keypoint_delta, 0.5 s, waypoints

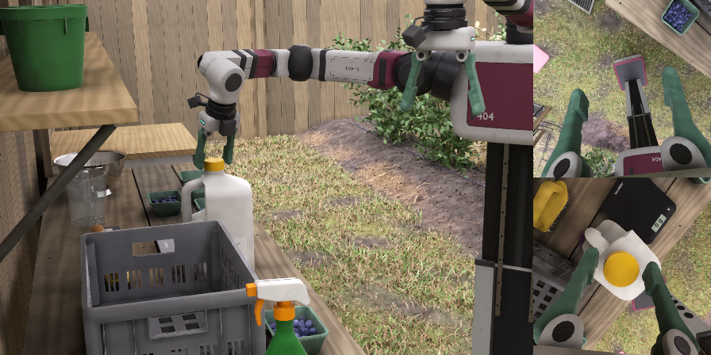R -135 380 1655, -20 94 28, 81 0 59, 62. L 273 186 1148, 0 100 0, -86 0 51, 100. Camera 656, -1 25 97, 100 3 0

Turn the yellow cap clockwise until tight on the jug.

R478495532555515425538516445 L500500500
